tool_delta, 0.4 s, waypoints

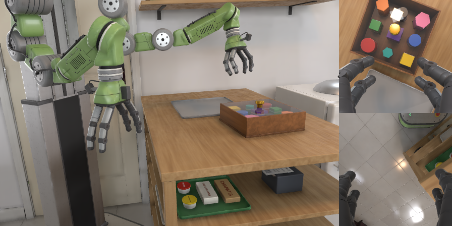R -150 243 668, 0 100 0, 49 0 87, 126, tips 18 -74 147, 18 74 147, -18 74 147, -18 -74 147. L 304 153 1191, 16 95 -25, -84 0 -54, 69, tips 18 43 147, 18 -43 147, -18 -43 147, -18 43 147. Base. Camera 1226, -1 27 96, 100 4 0

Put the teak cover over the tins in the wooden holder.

done
